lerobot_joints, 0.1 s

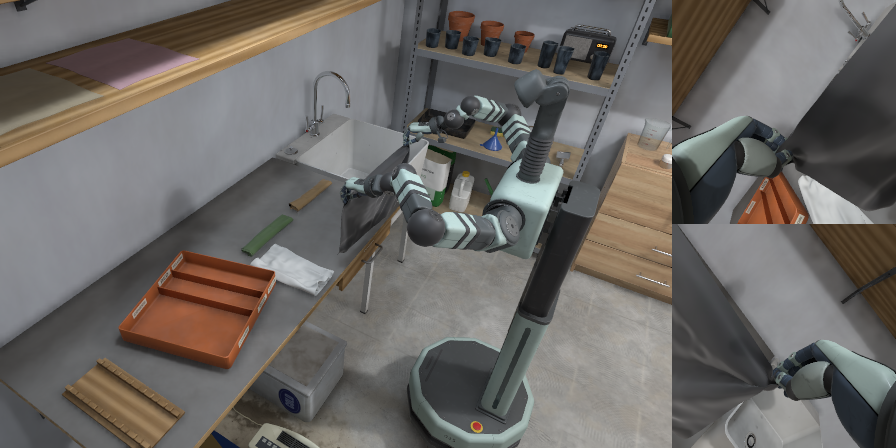R joints 104 63 104 124 70 24 -44, 526 -218 1155, 35 7 -93, 92 17 36, 0, tips 15 45 100, 18 49 106, 5 42 104, -10 40 103. L joints 135 58 63 123 55 22 -37, 537 222 1153, 35 -4 -94, -93 12 -35, 0, tips 12 -44 100, 18 -47 105, 4 -47 104, -11 -43 102. Torso joints 783. Base. Camera -37 1333 2039, 38 -68 -62, -86 -51 3
{"right_j1.pos": 104.3, "right_j2.pos": 63.3, "right_j3.pos": 103.9, "right_j4.pos": 124.0, "right_j5.pos": 70.1, "right_j6.pos": 24.0, "right_j7.pos": -43.7, "right_grip.pos": 0, "right_thumb_x.pos": 14.9, "right_thumb_y.pos": 44.8, "right_thumb_z.pos": 100.0, "right_index_x.pos": 18.0, "right_index_y.pos": 49.2, "right_index_z.pos": 106.1, "right_middle_x.pos": 5.2, "right_middle_y.pos": 42.3, "right_middle_z.pos": 104.1, "right_ring_x.pos": -10.1, "right_ring_y.pos": 40.2, "right_ring_z.pos": 102.6, "left_j1.pos": 135.3, "left_j2.pos": 58.2, "left_j3.pos": 62.9, "left_j4.pos": 122.9, "left_j5.pos": 54.9, "left_j6.pos": 21.8, "left_j7.pos": -36.9, "left_grip.pos": 0, "left_thumb_x.pos": 12.3, "left_thumb_y.pos": -44.2, "left_thumb_z.pos": 99.9, "left_index_x.pos": 18.2, "left_index_y.pos": -46.9, "left_index_z.pos": 105.3, "left_middle_x.pos": 4.2, "left_middle_y.pos": -46.8, "left_middle_z.pos": 103.8, "left_ring_x.pos": -11.0, "left_ring_y.pos": -42.8, "left_ring_z.pos": 102.2, "t1.pos": 782.7, "forward.pos": 0.0, "left.pos": 0.0, "turn_left.pos": 0.0}

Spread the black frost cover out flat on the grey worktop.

{"right_j1.pos": 106.1, "right_j2.pos": 61.9, "right_j3.pos": 101.8, "right_j4.pos": 124.4, "right_j5.pos": 73.7, "right_j6.pos": 23.4, "right_j7.pos": -39.5, "right_grip.pos": 0, "right_thumb_x.pos": 17.4, "right_thumb_y.pos": 66.3, "right_thumb_z.pos": 85.2, "right_index_x.pos": 16.5, "right_index_y.pos": 25.8, "right_index_z.pos": 94.6, "right_middle_x.pos": 4.5, "right_middle_y.pos": 34.8, "right_middle_z.pos": 99.8, "right_ring_x.pos": -10.1, "right_ring_y.pos": 40.2, "right_ring_z.pos": 102.6, "left_j1.pos": 135.5, "left_j2.pos": 57.3, "left_j3.pos": 62.3, "left_j4.pos": 122.9, "left_j5.pos": 57.1, "left_j6.pos": 20.0, "left_j7.pos": -35.3, "left_grip.pos": 0, "left_thumb_x.pos": 17.7, "left_thumb_y.pos": -66.2, "left_thumb_z.pos": 85.1, "left_index_x.pos": 15.8, "left_index_y.pos": -26.2, "left_index_z.pos": 95.0, "left_middle_x.pos": 4.2, "left_middle_y.pos": -39.0, "left_middle_z.pos": 99.9, "left_ring_x.pos": -10.5, "left_ring_y.pos": -43.2, "left_ring_z.pos": 102.2, "t1.pos": 782.8, "forward.pos": 0.0, "left.pos": -0.1, "turn_left.pos": 0.0}
